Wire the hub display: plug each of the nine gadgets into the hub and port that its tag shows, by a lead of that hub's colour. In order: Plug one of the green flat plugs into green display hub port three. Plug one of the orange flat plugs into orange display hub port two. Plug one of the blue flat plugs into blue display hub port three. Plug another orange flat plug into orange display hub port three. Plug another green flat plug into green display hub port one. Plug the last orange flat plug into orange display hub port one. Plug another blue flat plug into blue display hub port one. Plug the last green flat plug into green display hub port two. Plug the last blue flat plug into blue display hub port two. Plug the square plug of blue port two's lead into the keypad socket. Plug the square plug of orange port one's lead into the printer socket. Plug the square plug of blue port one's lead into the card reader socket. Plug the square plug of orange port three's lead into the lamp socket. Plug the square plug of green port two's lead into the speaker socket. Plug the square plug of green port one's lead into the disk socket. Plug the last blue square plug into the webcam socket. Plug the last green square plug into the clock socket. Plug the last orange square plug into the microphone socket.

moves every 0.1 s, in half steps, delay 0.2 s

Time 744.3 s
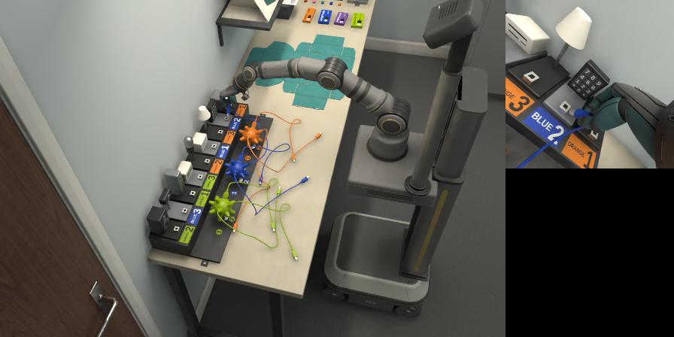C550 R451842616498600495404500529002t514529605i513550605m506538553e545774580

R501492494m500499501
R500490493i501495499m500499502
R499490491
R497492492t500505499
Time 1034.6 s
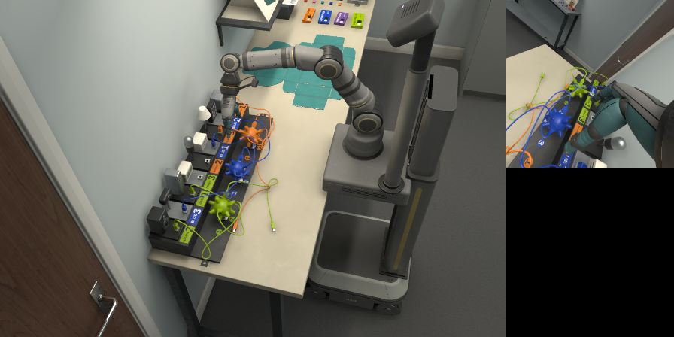C550 R462803556511599500460505409059t513490603i513585605m505537562e542754572

B492473500
B495484500
hold
hold
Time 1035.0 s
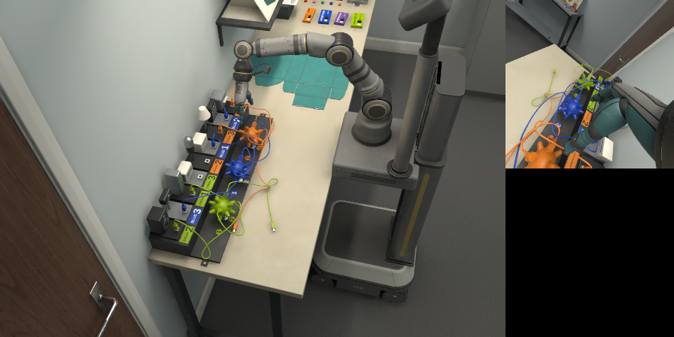C550 R471803570511599500460505409059t513490603i513585605m505537562e551754586

hold
hold
hold
hold
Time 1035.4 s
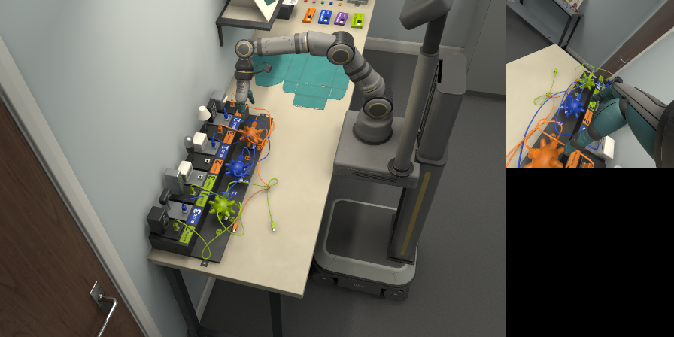C550 R472803571511599500460505409059t513490603i513585605m505537562e552754587

hold
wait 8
R508500487503508490500t500505501i500499500
R515500469506520478500t500509499i500494497
R522500449510534463500t500512495i500489491
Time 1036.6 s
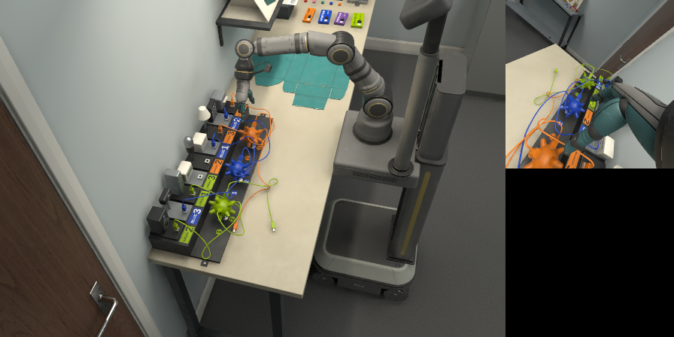C550 R472803571511599500460505409059t513490603i513585605m505537562e552754587

R527500438515546452500t500513489i500490489
R529502434520556446500t500511488i500491488
R529502434524562445500t500511491i500491493
R527502438530568446500t501511496i501490497
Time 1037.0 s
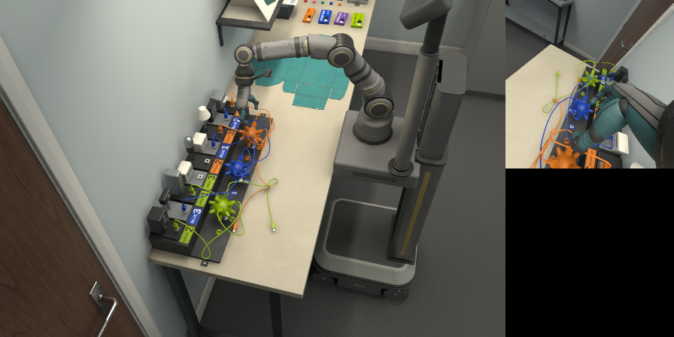C550 R476803563530595502446519418037t513506597i513572596m505537562e551754584

R528502440534570448500t501510498i501491499
R528508443539574455500t500504499i500495500
R527514446542576459500i501495500
R525526450547580466500
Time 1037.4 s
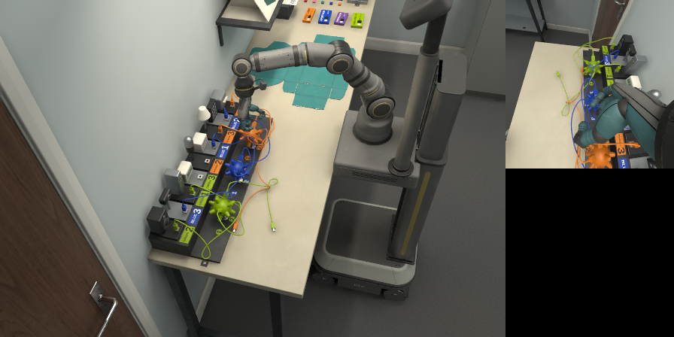C550 R481804553557582500431548446019t514518591i514560592m505537562e549756578

R524534455550582471500t500501500i500498500
R522546462555586480500t501503500
R519554469558586488500t500501500i500498499
R518558474560586498500t500507498i501492497m501499499
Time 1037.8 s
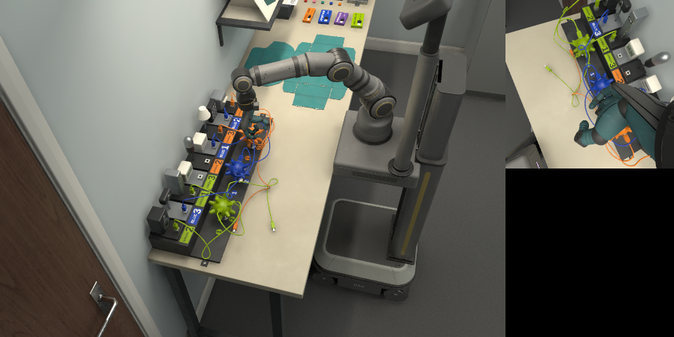C550 R485807545571570492429570492016t514519590i514557592m505537562e548758571

R516560478559586506500t500501500i500499500m500499501
R516562481559584516500t501506498i501496498m500500499
R516562481556580526500t500499501i499504501m500500501
R515562484554576533500t500499501
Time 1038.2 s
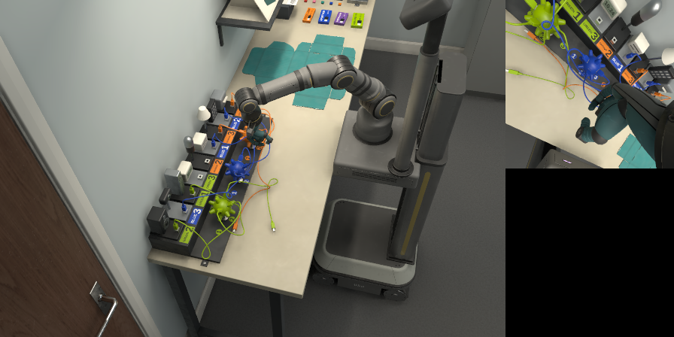C550 R488817540566573482440566545010t514523590i515553591m505536562e549759563

R517562483549572541500
R517564483545568549500
R517568483542564554500e540508443
R517572483535558559500e542512442
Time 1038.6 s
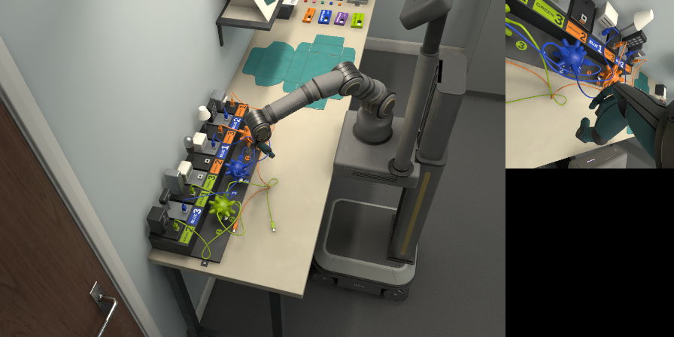C550 R490827537544588482458538582012t514522590i514556591m505536562e553760555

R519576481529554560500
R517576483524546560500
R515576487517540554500
R507572490511528542500
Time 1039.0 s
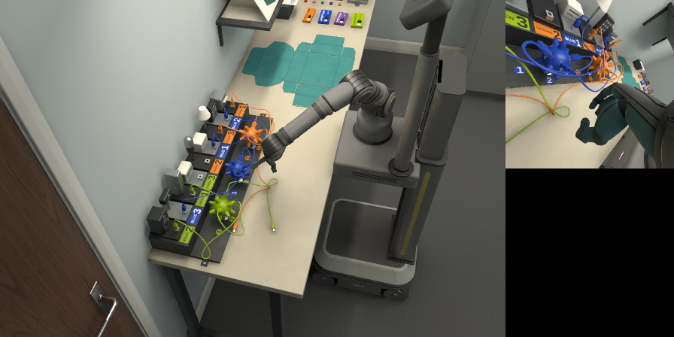C550 R491839534511599492480510597012t514522590i514557591m505536562e559761547

R502566496506518528500
R499552498503510515500
R498534501
R498518501
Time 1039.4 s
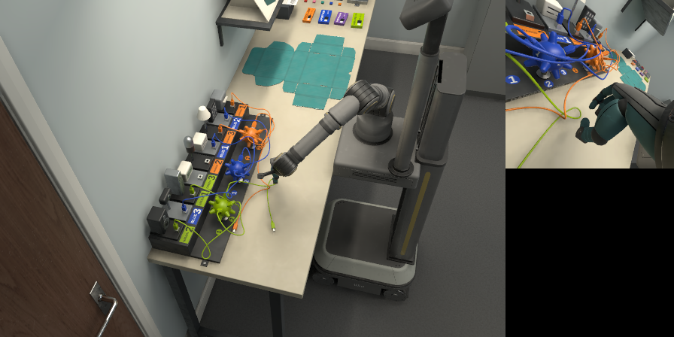C550 R492851532488599499494501600012t514522590i514557591m505536562e563765539

hold
hold
hold
hold
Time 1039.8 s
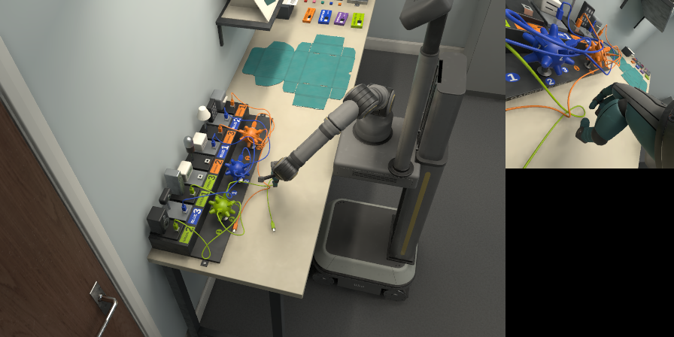C550 R492854532487599499495500600012t514522590i514557591m505536562e562768537

R489516505498508501500
R479534508498516501500
R471550511500522503500
R471556511500522500500
R477552509500516500500
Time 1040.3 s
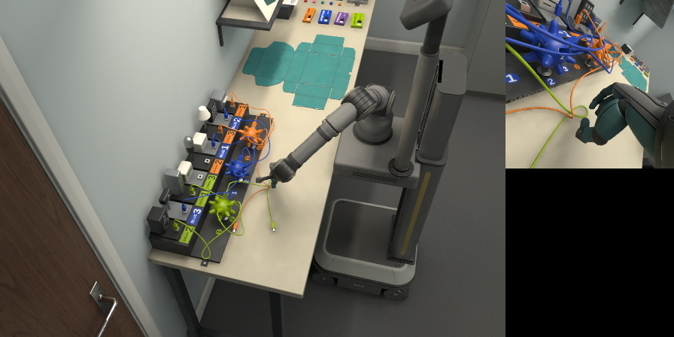C550 R490857533486599500500500600012t514522590i514557591m505536562e561770537

R488542507
R495530504
R497518502t500503500i500498500
R498510501t500505500i500496500
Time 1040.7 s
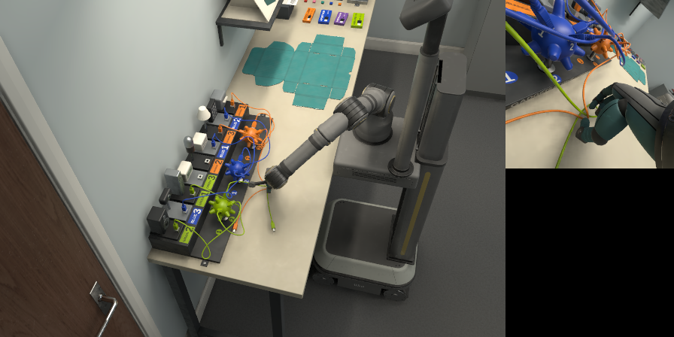C550 R487865534486599501508500600012t514522590i514557591m505536562e555777534

Ri500496500
Ri500496500
Ri500495500
Rt500501500
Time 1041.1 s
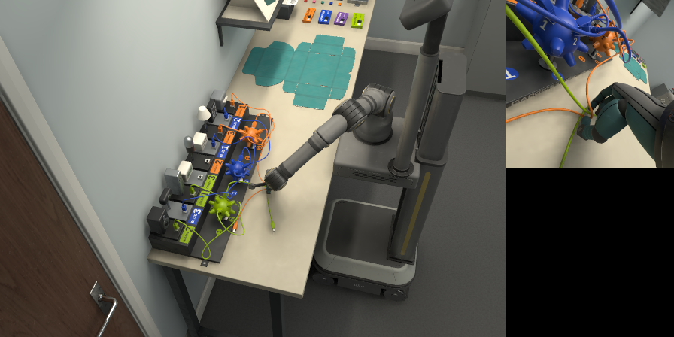C550 R486867534486599501508500600006t514526591i515553591m505536562e554779534

Rt500502500i500495500
Ri500495500
Rt500503500i500495500
Rt501504500i501495500
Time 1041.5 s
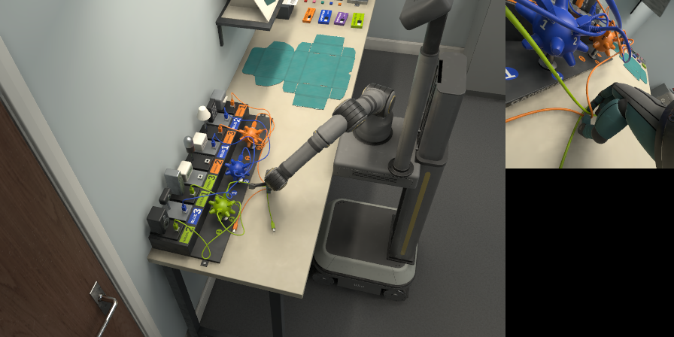C550 R486867534486599501508500600002t514528591i515548592m505536562e554779534

Ri501495499
Rt500504500i501495499
Rt500505499i501495498
Rt499503499i500497498
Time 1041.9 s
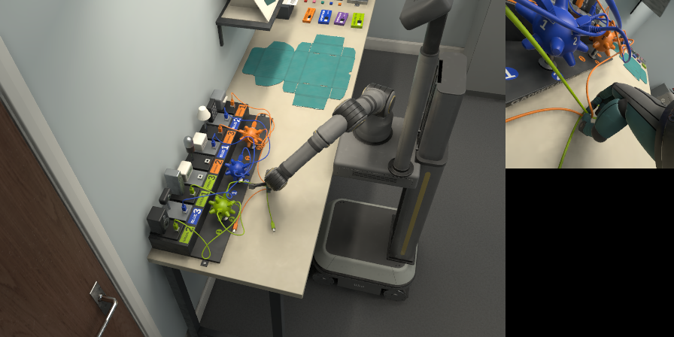C550 R486867534486599501508500600000t515531591i516543592m505536562e554779534

Rt500503498i500496497
Rt501505497i501494496m500500498
R501498502m500500497
R505490504
R512480503499500496500t500505497m500500497
R529472509500498493500m500500497
